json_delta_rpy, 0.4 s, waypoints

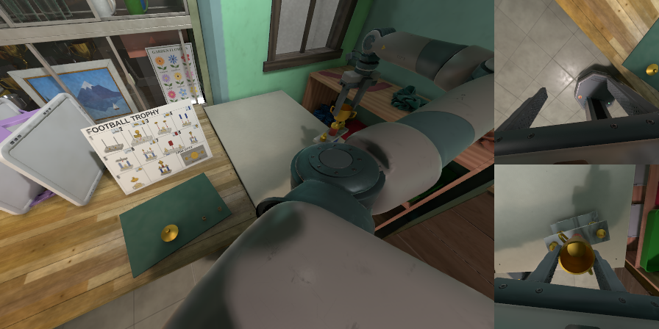R 119 -847 304, 0 0 -100, -67 -74 0, 63. L 410 365 396, 0 0 -100, 37 -93 0, 128. Base. Head -55 50. Camera 95 -64 713, 37 -53 -76, -82 -57 0

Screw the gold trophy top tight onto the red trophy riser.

{"right": {"position": {"x": 1.2, "y": -0.3, "z": -0.8}, "rotation": {"roll": 0.0, "pitch": 0.1, "yaw": -59.9}, "grip": 0.42}, "left": {"position": {"x": 0.2, "y": -0.4, "z": -0.1}, "rotation": {"roll": -0.1, "pitch": 0.0, "yaw": 0.0}}}
